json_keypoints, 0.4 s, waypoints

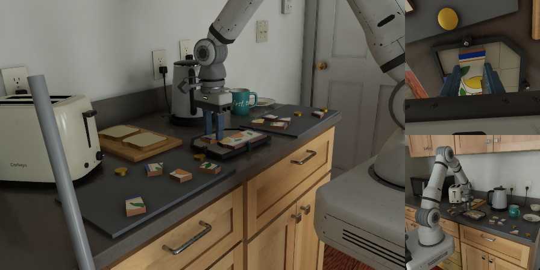R 518 142 54, 0 -1 -100, 100 -1 0, 37. Base. Camera -167 722 351, 75 -59 -32, -63 -78 -4
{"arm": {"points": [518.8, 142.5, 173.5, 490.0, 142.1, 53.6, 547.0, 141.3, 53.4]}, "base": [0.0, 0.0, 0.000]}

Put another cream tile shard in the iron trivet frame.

{"arm": {"points": [517.4, 141.2, 160.2, 492.4, 141.9, 40.1, 543.4, 141.1, 40.3]}, "base": [0.2, 0.0, 0.000]}
